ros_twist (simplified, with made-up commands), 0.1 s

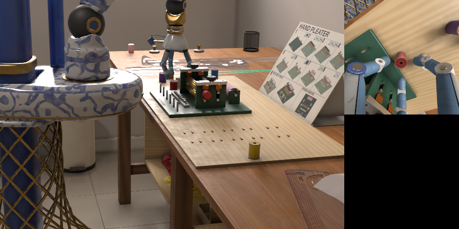R 335 298 874, 0 0 -100, 71 71 0, 52, tips 0 -34 146, 29 17 147, -29 17 147. Base. Camera 296 -1752 1338, 2 96 -29, 100 -1 2

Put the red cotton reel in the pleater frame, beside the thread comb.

twist: {linear: {x: -0.003, y: -0.008, z: -0.073}, angular: {x: 0.00, y: 0.00, z: 0.00}}
gripper: {position: 0.049}
thumb: {thumb_x: 0.000, thumb_y: 0.020, thumb_z: -0.008}
index: {index_x: -0.032, index_y: -0.022, index_z: -0.001}
middle: {middle_x: 0.023, middle_y: -0.014, middle_z: -0.001}
cmd_vel: {linear: {x: 0.000, y: 0.000}, angular: {z: 0.00}}
